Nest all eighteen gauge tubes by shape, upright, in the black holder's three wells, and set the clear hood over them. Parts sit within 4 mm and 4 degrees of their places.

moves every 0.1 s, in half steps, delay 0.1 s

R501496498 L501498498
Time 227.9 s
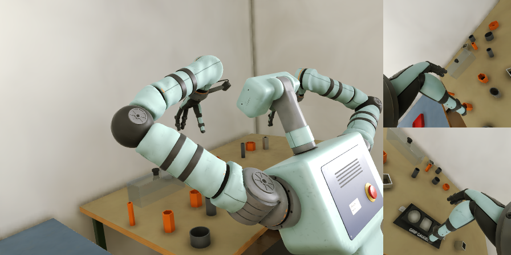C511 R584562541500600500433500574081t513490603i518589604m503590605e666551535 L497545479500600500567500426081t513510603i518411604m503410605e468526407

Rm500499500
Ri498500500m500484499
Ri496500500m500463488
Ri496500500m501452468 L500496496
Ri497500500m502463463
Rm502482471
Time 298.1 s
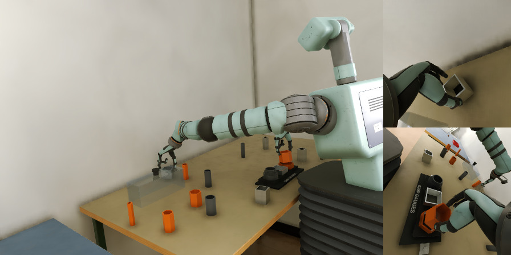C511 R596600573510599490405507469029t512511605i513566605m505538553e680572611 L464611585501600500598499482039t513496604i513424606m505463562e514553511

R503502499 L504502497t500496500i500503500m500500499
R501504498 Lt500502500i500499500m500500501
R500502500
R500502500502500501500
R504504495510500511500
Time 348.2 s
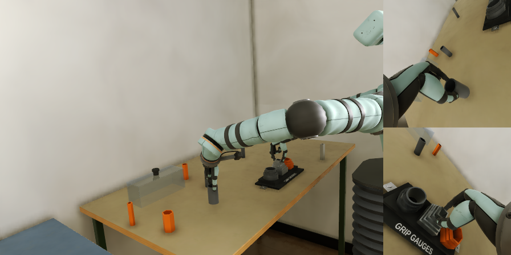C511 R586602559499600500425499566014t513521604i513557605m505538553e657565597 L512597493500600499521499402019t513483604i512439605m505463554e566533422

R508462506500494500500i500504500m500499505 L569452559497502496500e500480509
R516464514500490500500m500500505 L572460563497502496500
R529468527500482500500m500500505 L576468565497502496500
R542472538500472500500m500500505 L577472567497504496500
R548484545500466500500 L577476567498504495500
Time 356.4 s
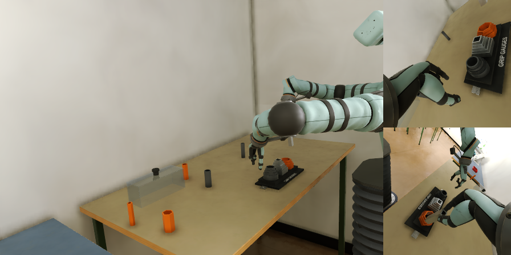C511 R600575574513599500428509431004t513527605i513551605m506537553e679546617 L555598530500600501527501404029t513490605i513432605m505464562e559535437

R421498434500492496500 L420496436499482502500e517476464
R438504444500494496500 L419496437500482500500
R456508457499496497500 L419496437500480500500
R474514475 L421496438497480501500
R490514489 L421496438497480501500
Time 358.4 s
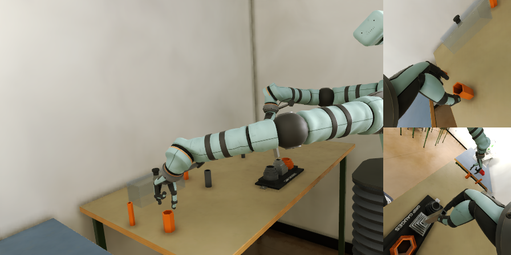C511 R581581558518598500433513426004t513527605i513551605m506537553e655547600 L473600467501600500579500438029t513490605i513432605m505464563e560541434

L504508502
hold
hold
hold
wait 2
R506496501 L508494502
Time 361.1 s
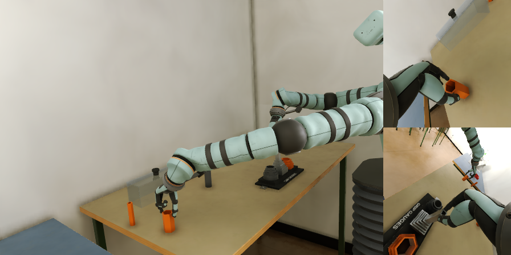C511 R585585559504600500433503426004t513527604i513551605m506537553e663554606 L473607468500600500578500438026t513487604i513434605m505463563e560546436

hold
hold
R502510501 Lt500497500i500503500
R504524500 L506496501t500495500i500505500
R504534500 Li500505500
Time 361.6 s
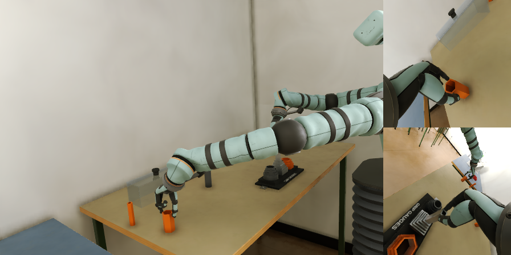C511 R585586559502600500433502426005t512528604i513552605m506538552e664555606 L473608468500600500578500438025t513487604i513435605m505463563e560546436

R503538499 Lt500495500i500505500
R504538500499502502500 Lt500496500i500505500
R504536500 Lt500496500i500505500
R504530500 Lt500498499i500503499
R503520499 Lt501494499i501507498m500500498
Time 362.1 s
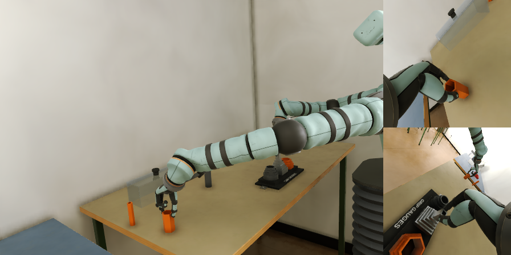C511 R585597559502600500432501426005t512528604i513552605m506538552e666563605 L473608468500600500578500438018t513482605i513440606m505464562e560546436

R503512499e501518494 Lt501492498i501508498m500500497
R504506500499502502500 Li501508498
Lt500491499m500500497
R503496499500500500500 Lm500500497
R503496499
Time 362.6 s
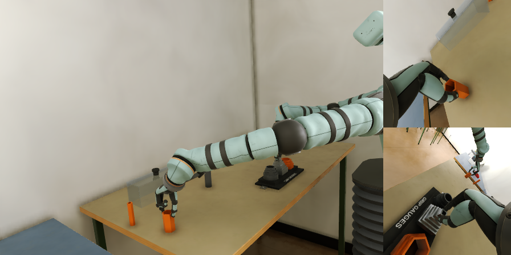C511 R586601558501600499432500427005t512528604i513552605m506538552e667566605 L473608468500600500578500438017t513482604i513441605m505463559e560546436

hold
Rt501506498i501494498 Lt501492498m500500497
R502498501t500502500i500498500
Rt500499500i500501500
R504498500t500499500i500501500 Lm500500498
Rt500498500i500502500
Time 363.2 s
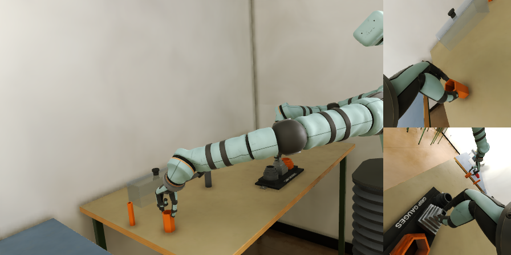C511 R585601558501600499432500427006t512527604i513553606m506538552e666566604 L473608468500600500578500438017t513481604i513441605m505463555e560546436

Rt500498500i500502500
Rt500495500i500505500m500500501 Lm500499499
Rm500500502
Rt501496500m500499507
Rm500499507 L504492500t501491498i501509498
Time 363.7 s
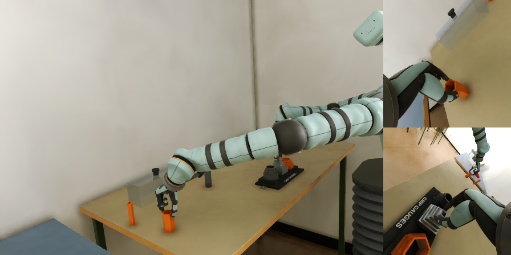C511 R586601558501600499432500427013t512522604i513557606m506538553e666566605 L473608468500600500578500438017t513481604i513441605m505463553e560546436

R503492499t501493500i500506500m500499506 L504480500t501489498i501510498
R503488499t500492500i500508500m500500504 L507466503
R502482501 L516456512
R504476502 L528448520i501511498
R504474500 L549444536501500498500
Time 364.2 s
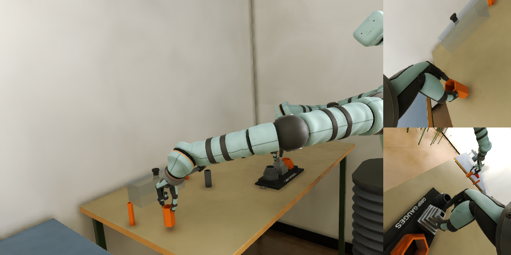C511 R585599558501600499432500427024t512514604i513565606m506537561e666565605 L475602469500600500578500438017t513481604i513441605m505462553e560542433

R507472503500502500500 L566444551
R514466513500504500500 L574452559501502498500e516450476
R524460525500510500500 L578460564502502496500
R543460545500520500500 L580466564
R560466564500528500500 L581472567502502496500
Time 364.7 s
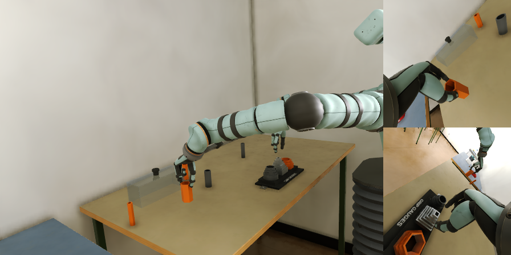C511 R588591561501600499429500430026t512513604i513566606m506537562e669559608 L491589483501600500578500437017t513481604i513441605m505462553e566527424

R566476575500532500500 L582474570503502495500
R569488579500534500500 L581480567
R569496575500536500500 L581484567500502496500
R567498574500536500500e588494524 L583484568
R565498573500536500500e584492518 L582488565502502496500
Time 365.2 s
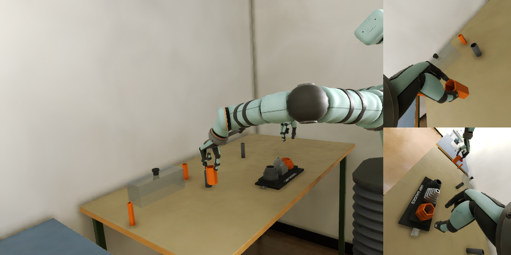C511 R605586581500600499411500455026t512513604i513566606m506537562e692555620 L513584502504600501577498436017t513481604i513441605m505462553e567524423

R565498573501536498500 L581490567502502496500e485498531
R565496573501536498500 L581492567502502496500
R565498573500536500500 L582494565502502496500
R565498573500536500500 L582496565502502496500
R567498574501536498500 L579496566502502496500
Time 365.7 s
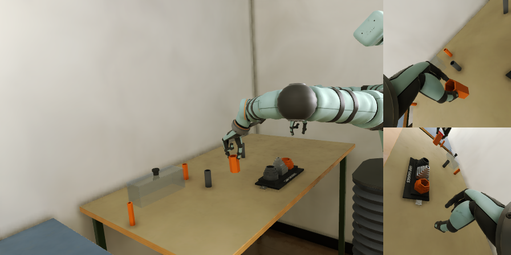C511 R623586602499600499401499489026t512513604i513566606m506537562e717550623 L536582520506600502576497435017t513481604i513441605m505462553e563524431

R569498575501534498500 L579498566502502496500
R567498574501534498500 L579498566502502496500
R557496562501528498500 L580498564502502496500t500490498
R544496547502520501500 L580496564502502496500
R524498525502512501500 L580496564502502496500
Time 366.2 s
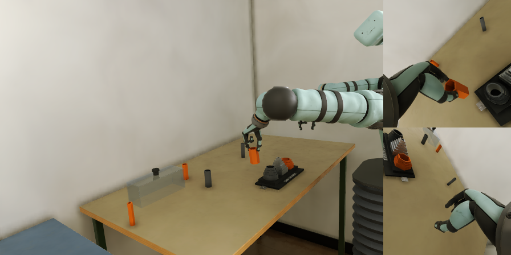C511 R641586622500600499402500520026t512513604i513566606m506537562e737539619 L558582539509600503575495434017t513481604i513441605m505462553e557527449

R508498506 L580498564
L580498564502500496500e508496596
L580496564502502496500
L580496564
L577498561502502496500
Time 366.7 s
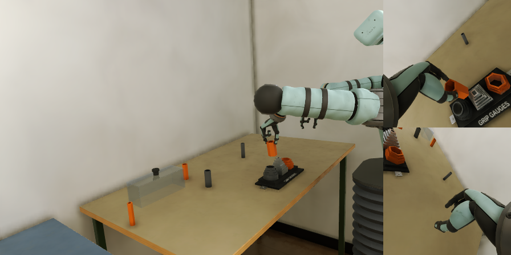C511 R643586626500600500403500526026t512513604i513566606m506537562e740537617 L580582559512599504574494433017t513481604i513441605m505462553e558526475

R501496498 L562502547
L543506531
L525510518
L514514509
L506516501
